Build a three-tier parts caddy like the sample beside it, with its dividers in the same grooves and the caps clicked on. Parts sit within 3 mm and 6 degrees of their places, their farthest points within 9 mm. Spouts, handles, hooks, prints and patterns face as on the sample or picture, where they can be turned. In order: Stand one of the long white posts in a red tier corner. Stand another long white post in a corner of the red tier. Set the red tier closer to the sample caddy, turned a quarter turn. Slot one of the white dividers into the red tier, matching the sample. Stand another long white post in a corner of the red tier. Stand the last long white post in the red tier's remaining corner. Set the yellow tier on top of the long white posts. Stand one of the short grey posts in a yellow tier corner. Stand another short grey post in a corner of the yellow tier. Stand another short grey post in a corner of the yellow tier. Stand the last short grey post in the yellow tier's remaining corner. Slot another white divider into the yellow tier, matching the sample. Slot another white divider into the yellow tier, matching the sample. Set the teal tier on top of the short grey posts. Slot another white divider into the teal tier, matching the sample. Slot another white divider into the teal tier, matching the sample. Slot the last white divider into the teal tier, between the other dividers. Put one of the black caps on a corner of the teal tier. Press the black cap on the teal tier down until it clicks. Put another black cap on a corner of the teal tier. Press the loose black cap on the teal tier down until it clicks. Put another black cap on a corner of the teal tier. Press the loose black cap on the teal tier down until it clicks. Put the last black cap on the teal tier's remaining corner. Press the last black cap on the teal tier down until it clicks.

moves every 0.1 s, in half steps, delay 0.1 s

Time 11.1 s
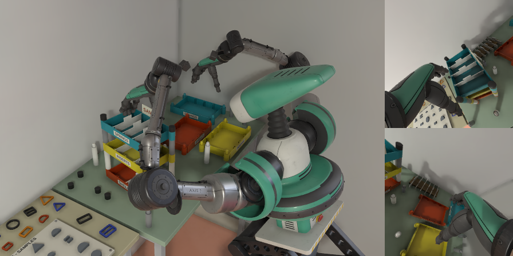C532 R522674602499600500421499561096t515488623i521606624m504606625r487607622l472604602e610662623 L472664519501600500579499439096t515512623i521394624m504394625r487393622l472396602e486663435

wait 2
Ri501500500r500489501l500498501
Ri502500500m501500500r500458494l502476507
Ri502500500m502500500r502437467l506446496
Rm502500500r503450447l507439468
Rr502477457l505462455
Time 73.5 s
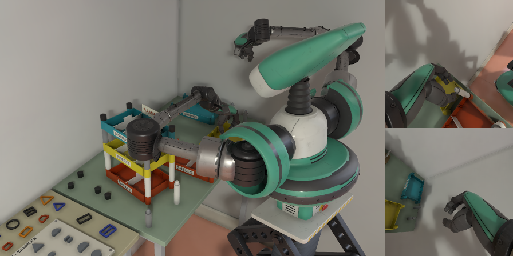C532 R560650616528586542439483577016t515531624i523562626m506563625r490540566l479539559e643626598 L542707570507600505421508439029t515476624i524431625m506431625r490460566l478461559e475661484

hold
hold
L500508497t500495500i500505500m500505500
L500516497
L500516497t500495500i500505500m500505500
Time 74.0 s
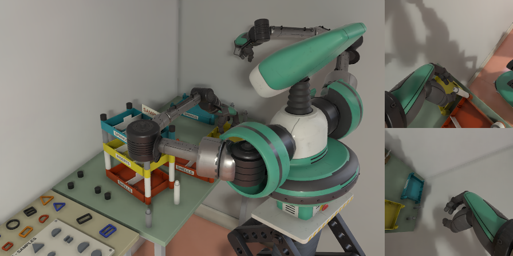C532 R560650616528586542439483577016t515531624i523562626m506563625r490540566l479539559e643626598 L542709570507600505421509439022t515472624i524435625m506435625r490460566l479461560e475662484

L500514500t500496500i500505500m500505500
L500516500t500496500i500505500m500505500
L500520500t500496500i500505500m500505500
L500514500t500496500i500505500m500505500
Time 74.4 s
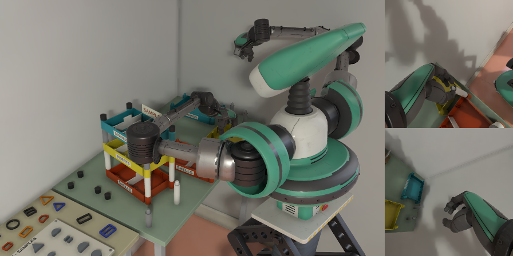C532 R560650616529586542439483577016t515531624i523562626m506563625r490540566l479539559e643626598 L542713570507600505421508439012t515467624i524441625m506441625r490460566l479461560e475664484

Lt500496500i500505500m500505500
Lt500496500i500505500m500505500
Lt500501500i500506500m500505500
L500508500t500496499i499502499m500502499
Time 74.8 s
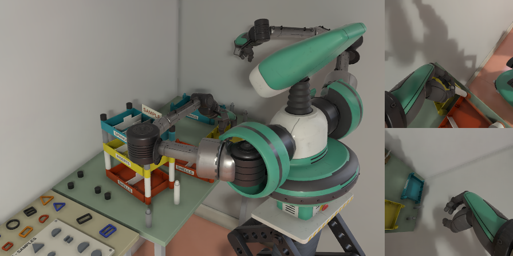C532 R560650616528586542439483577016t515531624i523562626m506563625r490540566l479539559e643626598 L542713570507600505421509439006t515466625i525446626m506445626r490460566l479461560e475664484

L500518500t500491497i499502498m500502498r500499498l500500499
L500524500t501485495i498502498m500503498r500500497l500500497
L500530497r500500497
L499534499t501488496i499505498r500500497l501500497
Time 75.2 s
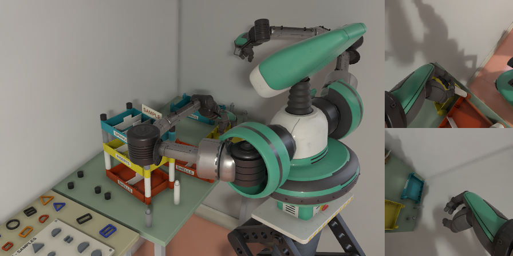C532 R560650616528586542439483577016t515531624i523562626m506563625r490540566l479539559e643626598 L543715570507600506421509439004t515464624i524445625m506445624r490460564l479461558e476665484

L499532499t501489497i499506498r500500497
L500532497m500504499r500500497l501499498
Lr500500497l500500498
L499522499e501500501
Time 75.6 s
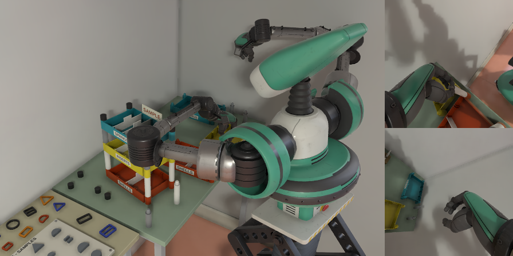C532 R560650615528586542439483577016t515531624i523562626m506563625r490540566l479539559e643626598 L543715570507600507421510439003t515464624i524446625m506446624r490460560l479460554e476666484

L499512499r500499497l500500498
L499506499
L499502499
Lr499499499l500499499
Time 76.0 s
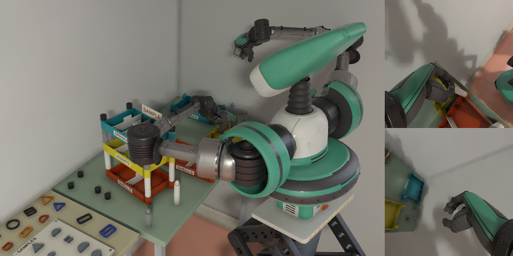C532 R560651616529586542439483577016t515531624i523562626m506563625r490540566l479539559e643625598 L543715570507600505421509439003t516464624i524445625m507445624r490459558l479460553e476665484

L500502497
hold
Lm499505498r500499499l500499499
L500504500
L500510500r500499499
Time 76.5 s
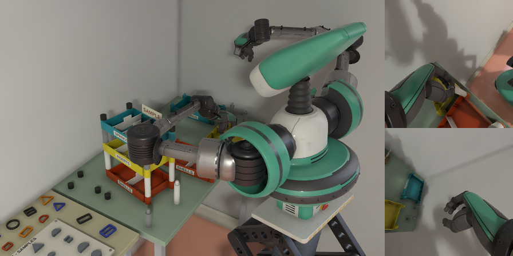C532 R560650616528586542439483577016t515531624i523562626m506563625r490540566l479539559e643625598 L543715570507600505421509439003t515464624i524445625m506445624r490458556l478458551e476665484

L500516500r500499499
L500522500
L499530499
L499536499
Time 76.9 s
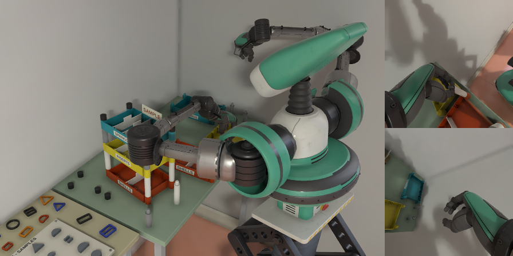C532 R560650616528586542439483577016t515531624i523562626m506563625r490540566l479539559e643625598 L543715570507600506421510439003t515464624i524446625m506446624r490457556l478458551e476665484

L499542499
L499542499
L499502504500500500500
hold
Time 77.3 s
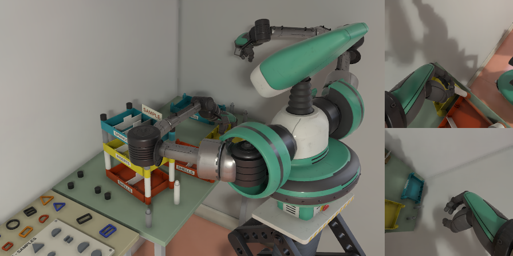C532 R560650615528586542439483577016t515531624i523562626m506563625r490540566l479539559e643625598 L543715570507600507421510439003t515463624i524446625m506445623r490457556l478458551e476665484

hold
hold
hold
L500512497497500500500
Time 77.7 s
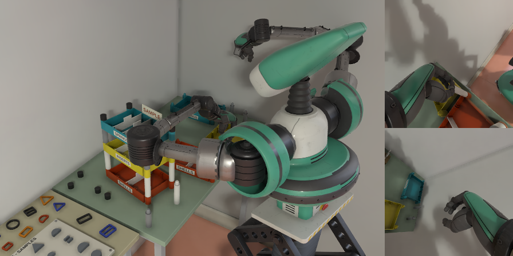C532 R560650616528586542439483577016t515531624i523562626m506563625r490540566l479539559e643625598 L543715571507599507421510439003t516463624i524445625m506445625r490457556l478458551e476666484

L501520496494500500500
L501528496
L500536497
L498544496
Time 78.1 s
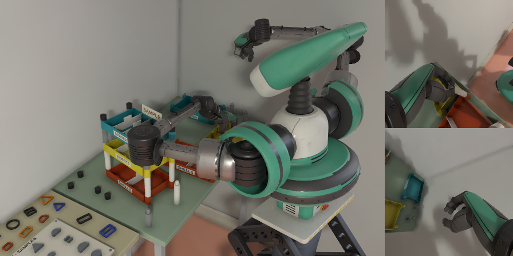C532 R560650616528586542439483577016t515531624i523562626m506563625r490540566l479539559e643625598 L543715571507600506421509439003t515463624i524445625m506445624r490457556l478458551e476666484

L498550496
L497552497494500500500
L499550499
L497502506500500500500
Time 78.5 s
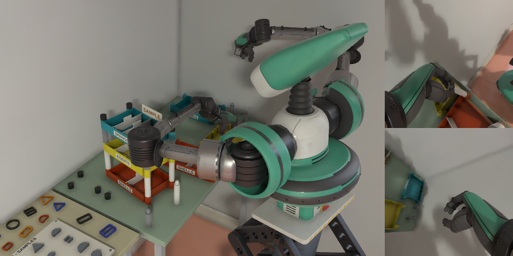C532 R560650615528586542439483577016t515531624i523562626m506563625r490540566l479539559e643625598 L543716571507599507421510439002t515463623i524445625m506445623r490457556l478458551e476666484

hold
hold
hold
hold
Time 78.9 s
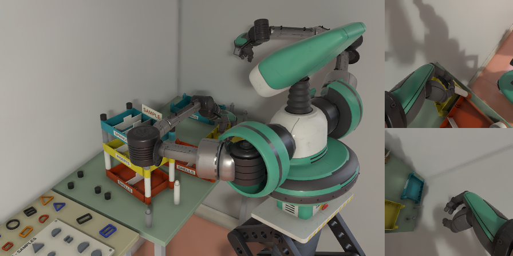C532 R560651616529586542439483577016t515531624i523562626m506563625r490540566l479539559e643625598 L543715572507599507421510439003t516463624i524445625m506445624r490457556l478458551e476666484

L500502497t500494498i499503499m500503499
L500498500t500499500i500501500m500501500
L500496500t500501500i500499500m500499500
L500492500t500502500i500498500m500498500
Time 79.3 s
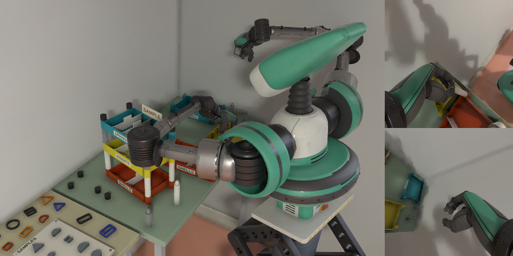C532 R560650616528586542439483577016t515531624i523562626m506563625r490540566l479539559e643625598 L543715571507599507421510439005t516464624i524444626m506445625r490457556l478458551e476666484

L500480500t500502500i500498500m500498500
L499464499t500502500i500497500m500497500
L490450490t500507500i500491500m500492500r500502502l500501501e494474489
L478440477m500492500r500502506l501502505e489470474
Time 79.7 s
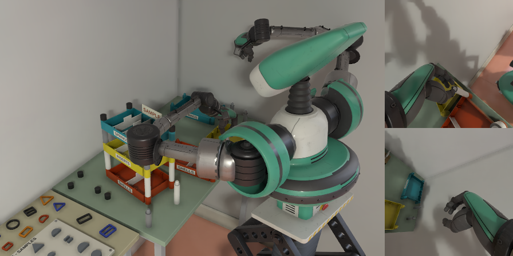C532 R560650616528586542439483577016t515531624i523562626m506563625r490540566l479539559e643625597 L543710571507599507421510439010t516467624i524441626m506441625r490457556l478458551e476665484

L457436458r500500505l500501504e483474448
L440438441r500501503l500501503e480480427
L429446429r500500502l501502503e481486412
L425452425r500500502e487488406
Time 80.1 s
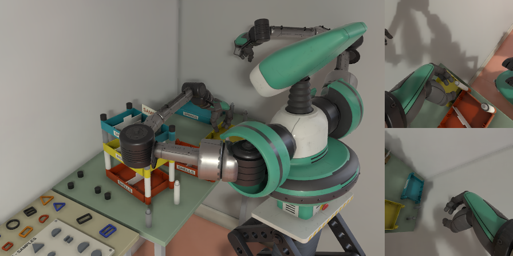C532 R560650616528586542439483577016t515531624i523562626m506563625r490540566l479539559e643625598 L533698562507599508421510439023t515472624i524434626m506434625r490459561l478460555e472660474

L424456424r500500502l501501502
L422456425m500499500r500500502l500500501
L424456424r500500502l500499501
L421456424r500500502
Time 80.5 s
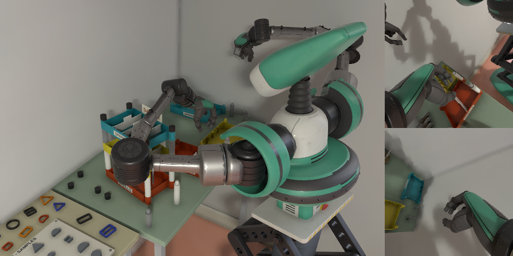C532 R560650616528586542439483577016t515531624i523562626m506563625r490540566l479539559e643625598 L516687545507599508421511439024t515473624i524434626m506434625r490459564l479462558e471658450

L421456424r500500502l500499501e514490420
L422458425e517488426
R500500500 L422456425e520488431
L422456425
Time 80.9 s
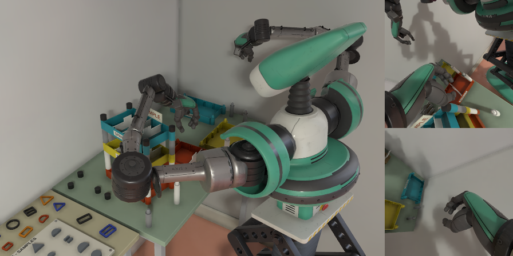C532 R560650616528586542439483577016t515531624i523562626m506563625r490540566l479539559e643625598 L503680531507599508421511439024t515473624i524434626m506433625r490459566l478461559e473656437

L421456424497500500500
L422458422
L421456424
L422456425
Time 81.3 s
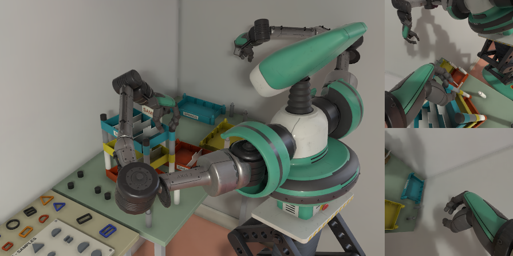C532 R560650616528586542439483577016t515531624i523562626m506563625r490540566l479539559e643625598 L485669514507599508421511439024t515473624i524434626m506433625r490459566l478461559e479655424

L422456425
L422458425
L425466428
L430478432
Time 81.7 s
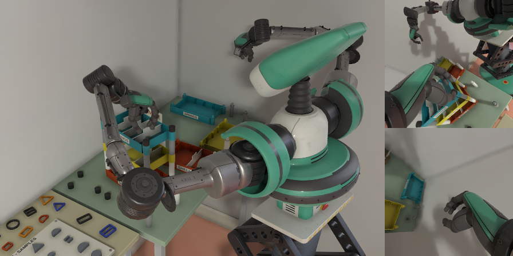C532 R560650616528586542439483577016t515531624i523562626m506563625r490540566l479539559e643625598 L472662500508599508421511439024t515473624i524434626m506433625r490459566l478461559e480655421

L440502441
L450526454
L463554466
L475576477
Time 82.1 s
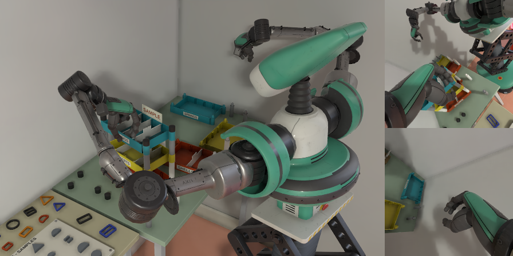C532 R560650616528586542439483577016t515531624i523562626m506563625r490540566l479539559e643625598 L460665489508599508421511439024t515473624i524434626m506433625r490459566l478461559e483655417

L485596486
L494608495
L500612497
L501604499
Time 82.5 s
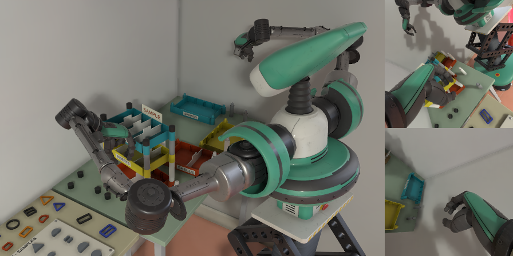C532 R560650616528586542439483577016t515531624i523562626m506563625r490540566l479539559e643625598 L458683487508599507421510439024t515473624i524434626m506433625r490459566l478461559e485657413

L500580500
L500554500
L500528500
hold
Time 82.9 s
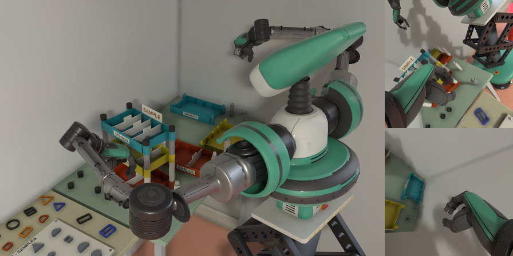C532 R560650616529586542439483577016t515531624i523562626m506563625r490540566l479539559e643625598 L458698487508599507421510439024t515473624i524434626m506433625r490459566l478461559e487658411

hold
hold
R492504485499498501500t500494500i500506499m500506500
R480508465496494502500t500493500
R465514440493488502500i500505500
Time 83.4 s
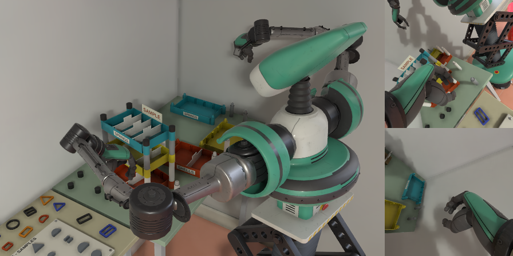C532 R559651614528587541438483577022t515529624i523565625m506566625r490540566l479539559e643625598 L458699487507599507421510439024t515473624i524434626m506433625r490459566l478461559e487658411

R452518423492486503500
R447522410490484505500e452470493
R444524404489482503500e446468491
R444524404489482503500e440472491
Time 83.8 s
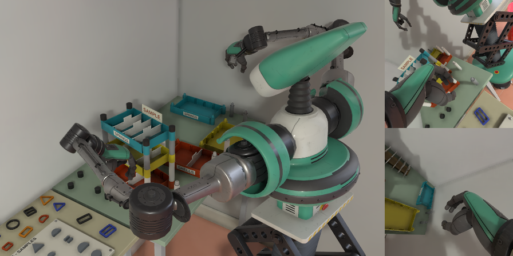C532 R549655598522590539431486571029t514525624i523569625m506568625r490540566l479539559e635621597 L458699487507599507421510439024t515473624i524434626m506433625r490459566l478461559e487658411

R443524406489482503500e436476490
R443524406487482505500e436478487
R443524406487482505500e433480484
R444522404489482506500
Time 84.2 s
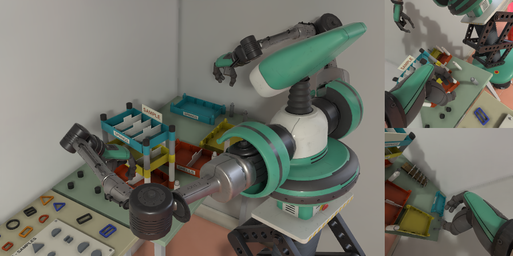C532 R536661576514593534422490562029t514525624i523569625m506568625r490540566l479539559e618614594 L458699487507599507421510439024t515473624i524434626m506433625r490459566l478461559e487658411

R444522404489482506500
R444524404487482505500
R443524406487482505500e427494473
R443524406487482505500e429494467
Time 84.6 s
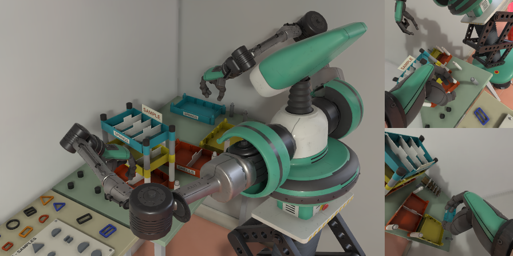C532 R524666557507596528415492552029t514525624i523569625m506568625r490540566l479539559e603612589 L458699487507599507421510439024t515473624i524434626m506433625r490459566l478461559e487658411

R443524406490482505500e428498466
R443524406490482505500e429502464
R443524406489482506500
R446526409487482505500
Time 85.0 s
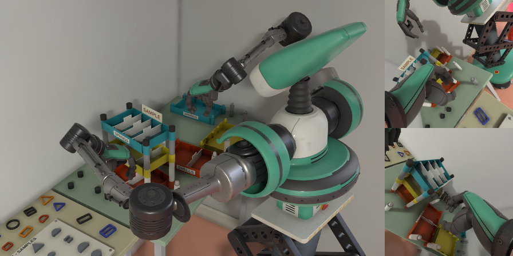C532 R513670539503597522410492543029t514525624i523569625m506568625r490540566l479539559e592612583 L458699487507599507421510439024t515473624i524434626m506433625r490459566l478461559e487658411

R447530413487482505500
R450542421490484505500e443518464
R456558432490484505500
R468572449490484505500
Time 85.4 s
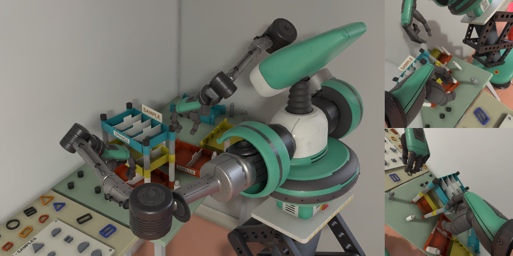C532 R503678522498599515406493532029t514524624i523569625m506569625r490540566l479539559e578615576 L458699487507599507421510439024t515473624i524434626m506433625r490459566l478461559e487658411

R478584465490484505500e462554506
R488596481489484506500e468572522
R494606492489484506500
R499608499489484506500
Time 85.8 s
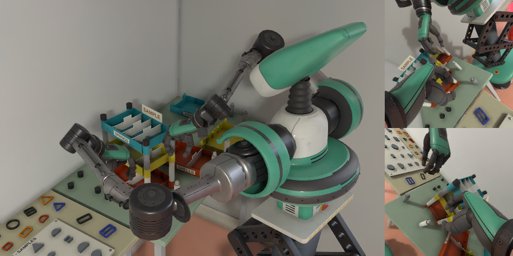C532 R498696514494600507403492522029t514524624i523569625m506569625r490540566l479539559e570625575 L458699487507599507421510439024t515473624i524434626m506433625r490459566l478461559e487658411

R500602500490484505500
R501582501494488503500e492542512
R501556501496494502500
R500526500
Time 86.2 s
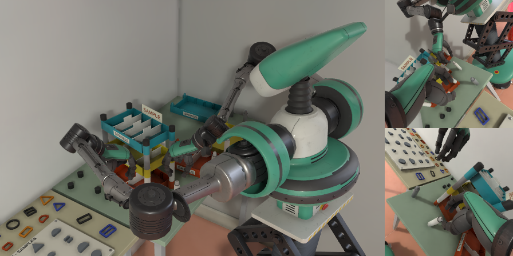C532 R498714514491600502401491513029t514524624i523569625m506569625r490540566l479539559e567638579 L458699487507599507421510439024t515473624i524434626m506433625r490459566l478461559e487658411

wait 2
R501500501
Rt501503500i500497500m500498500
R502508504501500501500t501505500i500495500m500496500
R502516507i500495500m500496500
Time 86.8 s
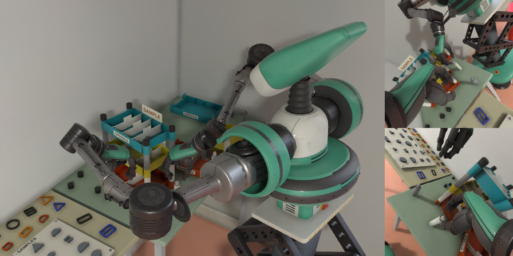C532 R498717514491600501401491513028t515525624i523568625m506568625r490540566l479539559e567639580 L458699487507599507421510439024t515473624i524434626m506433625r490459566l478461559e487657411

R502516504t500504500i500495500m500496500
R501512501t500504500i500495500m500496500
R500514500i500495500m500496500
R500518500t500503500i500495500m500496500e494522500
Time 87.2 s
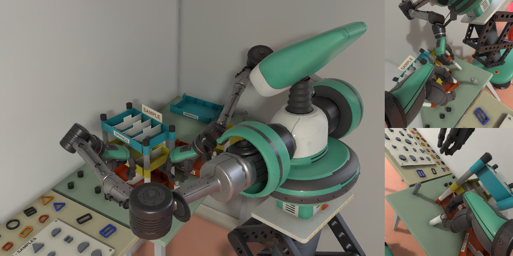C532 R498720515491600501401490513017t515531624i523561626m506563625r490540566l479539559e567641580 L458699487507599507421510439024t515473624i524434626m506433625r490459566l478461559e487657411

R500514500t500504500i500495500m500496500e497518503
Ri500494500m500496500e499510501
Rt500504500i500494500m500496500
R501496499t500499500i500499499m500495500
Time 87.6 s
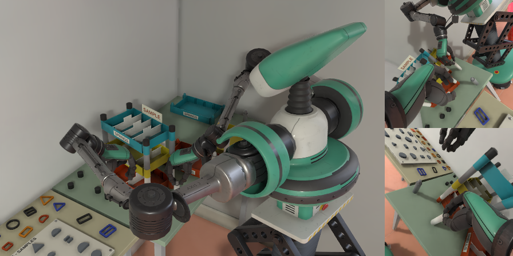C532 R498722515491600501401490513007t515534624i524555626m506557625r490540566l479539559e566644580 L458699487507599507421510439024t515473624i524434626m506433625r490459566l478461559e487658411

R501482499m500495500e504506507
R506466500t500505499i499496499m500500499
R527448503t501511497i499494499m500500499r500500498l500501498
R548440507t500510498r500500497l501500497
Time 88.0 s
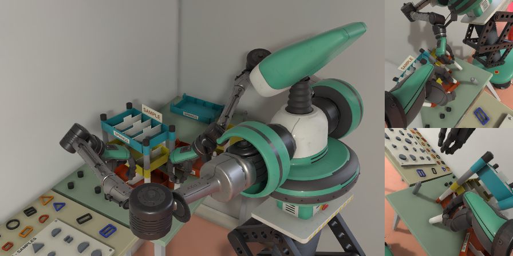C532 R498719515490600501401490513007t515533625i524554625m507554626r490540566l479539559e567644581 L458699487507599507421510439024t515473624i524434626m506433625r490459566l478461559e487657411

R564446510i499494498m499497499l501500497
R567460519t502509497m499496498r500500497l501501497
R554472539t502510497i498493498m499495498r500500497l501501497e554476539
R533478564t503511496r500500497e567478543
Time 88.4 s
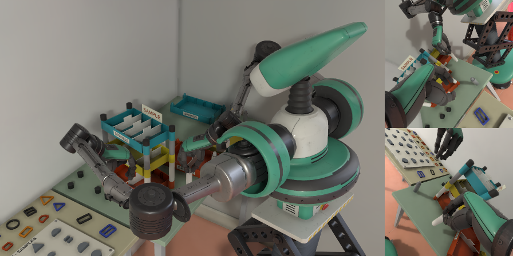C532 R510709517490599501401490513004t514535624i524553626m506556625r490540563l479539556e575638587 L458699487508599507421510439024t515473624i524434626m506433625r490459566l478461559e487658411

R509482587t503512496i498493497r500500497l500500498
R491484601t502508498i499494498m500497499l500500498
R479484608r500501497
R473486609t502509498i498494498m500496498l500501499e568500530
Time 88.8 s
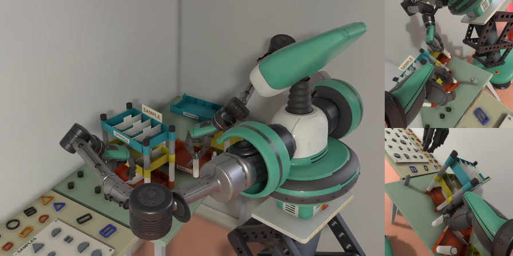C532 R512704536490600501401490513004t514535624i525552626m506556625r490540559l479540553e593636599 L458699487508599507421510439024t515473624i524434626m506433625r490459566l478461559e487658411

R471488607t503511497l500501499
R470488609t503512496i498493497m500495497r499501499
R470484609i498493497m500496498l500501499e542506514
R470488609r499501499e536504511
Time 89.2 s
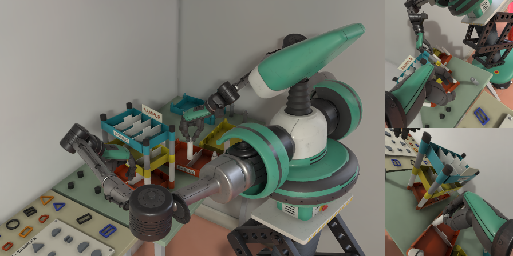C532 R507702555490600501401490513003t514536624i524552626m506555625r490541557l479541552e602637603 L458699487507599507421510439024t515473624i524434626m506433625r490459566l478461559e487659411

R471488607r500501499e526504508
R471492607e516512506
R470492609e512510505
R471504604e503518506
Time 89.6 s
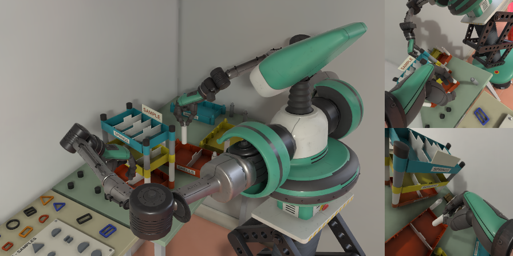C532 R500700580491600501401490513003t515536624i524552626m506555625r490542556l478542551e608639605 L458699487507599507421510439024t515473624i524434626m506433625r490459566l478461559e487658411

R476518587e496520504
R483534566
R489538539
R495534517
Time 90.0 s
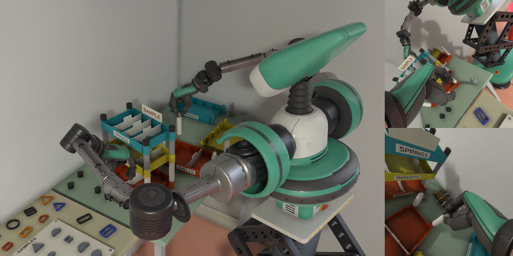C532 R496704597491600501401491513003t514536624i524552626m506555625r490542556l478542551e607644606 L458699487507599507421510439024t515473624i524434626m506433625r490459566l478461559e487658411

R500522503t503508498m500498499r500501499
R500508500501500501500r500501500
hold
hold
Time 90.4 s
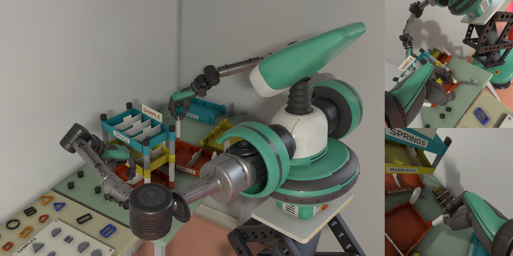C532 R495708598490600502401490513004t515535624i524552626m506556625r490543556l478542551e606645606 L458699487507599507421510439024t515473624i524434626m506433625r490459566l478461559e487658411

R501504499494500500500
R501510499487500502500
R501516501489500500500t503509497m500497499
R501518501494500500500
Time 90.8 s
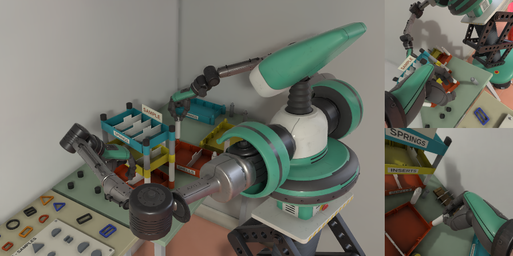C532 R496709597490599498401490513004t515535624i524552626m506556625r490543556l478542551e607646606 L458699487507599507421510439024t515473624i524434626m506433625r490459566l478461559e487658411

R501520499t503510497
R501522499
R501526499t503511497i498492497
R501528501m500496499
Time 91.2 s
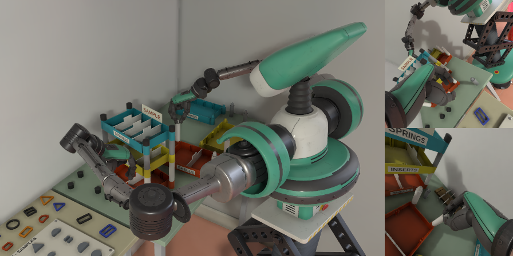C532 R495712597489599496401490513003t515535624i524552626m506555625r490543556l478542551e607648606 L458699487507599507421510439024t515473624i524434626m506433625r490459566l478461559e487658411

R501532501e493504499
R501532501i497492497
R503536500t501512496i498494497m500496498
R503544500
